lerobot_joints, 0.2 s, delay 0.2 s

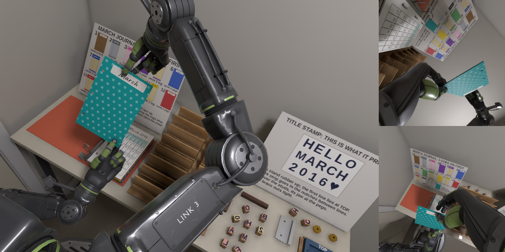R joints 99 25 -67 84 97 -94 74, 479 -15 404, -44 42 -80, 89 4 -46, 7, tips 15 36 124, 25 57 124, 6 58 125, -10 43 56, -22 41 52. L joints 8 9 -69 98 75 66 84, 382 -32 212, 48 -18 86, -88 -13 47, 0, tips 15 -40 124, 24 -51 126, 6 -52 124, -10 -40 58, -21 -40 53. Torso joints 461. Base. Camera 62 -296 824, 62 13 -77, 42 -89 19
{"right_j1.pos": 99.4, "right_j2.pos": 24.7, "right_j3.pos": -67.1, "right_j4.pos": 84.3, "right_j5.pos": 96.6, "right_j6.pos": -93.6, "right_j7.pos": 74.2, "right_grip.pos": 7, "right_thumb_x.pos": 14.8, "right_thumb_y.pos": 35.9, "right_thumb_z.pos": 123.7, "right_index_x.pos": 25.4, "right_index_y.pos": 57.1, "right_index_z.pos": 124.4, "right_middle_x.pos": 6.2, "right_middle_y.pos": 58.4, "right_middle_z.pos": 124.7, "right_ring_x.pos": -9.9, "right_ring_y.pos": 42.9, "right_ring_z.pos": 56.3, "right_little_x.pos": -21.9, "right_little_y.pos": 41.3, "right_little_z.pos": 51.5, "left_j1.pos": 7.8, "left_j2.pos": 9.0, "left_j3.pos": -69.3, "left_j4.pos": 98.2, "left_j5.pos": 75.4, "left_j6.pos": 66.4, "left_j7.pos": 84.0, "left_grip.pos": 0, "left_thumb_x.pos": 15.1, "left_thumb_y.pos": -40.3, "left_thumb_z.pos": 124.1, "left_index_x.pos": 23.7, "left_index_y.pos": -50.6, "left_index_z.pos": 125.8, "left_middle_x.pos": 6.2, "left_middle_y.pos": -51.6, "left_middle_z.pos": 123.9, "left_ring_x.pos": -10.1, "left_ring_y.pos": -39.7, "left_ring_z.pos": 57.9, "left_little_x.pos": -21.4, "left_little_y.pos": -40.3, "left_little_z.pos": 52.6, "t1.pos": 460.6, "forward.pos": 0.0, "left.pos": 0.0, "turn_left.pos": 0.0}

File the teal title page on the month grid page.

{"right_j1.pos": 101.8, "right_j2.pos": 23.8, "right_j3.pos": -66.0, "right_j4.pos": 78.3, "right_j5.pos": 97.6, "right_j6.pos": -96.3, "right_j7.pos": 70.2, "right_grip.pos": 16, "right_thumb_x.pos": 14.8, "right_thumb_y.pos": 31.9, "right_thumb_z.pos": 124.7, "right_index_x.pos": 24.0, "right_index_y.pos": 62.1, "right_index_z.pos": 124.7, "right_middle_x.pos": 6.6, "right_middle_y.pos": 62.7, "right_middle_z.pos": 125.3, "right_ring_x.pos": -9.9, "right_ring_y.pos": 40.9, "right_ring_z.pos": 63.3, "right_little_x.pos": -21.9, "right_little_y.pos": 40.2, "right_little_z.pos": 57.5, "left_j1.pos": 2.3, "left_j2.pos": 7.4, "left_j3.pos": -68.0, "left_j4.pos": 100.7, "left_j5.pos": 82.1, "left_j6.pos": 65.2, "left_j7.pos": 81.6, "left_grip.pos": 0, "left_thumb_x.pos": 20.3, "left_thumb_y.pos": -75.8, "left_thumb_z.pos": 104.6, "left_index_x.pos": 17.8, "left_index_y.pos": -30.0, "left_index_z.pos": 115.9, "left_middle_x.pos": 4.9, "left_middle_y.pos": -38.1, "left_middle_z.pos": 115.4, "left_ring_x.pos": -9.9, "left_ring_y.pos": -41.5, "left_ring_z.pos": 56.2, "left_little_x.pos": -21.3, "left_little_y.pos": -41.2, "left_little_z.pos": 50.7, "t1.pos": 460.6, "forward.pos": 0.1, "left.pos": 0.0, "turn_left.pos": 0.0}
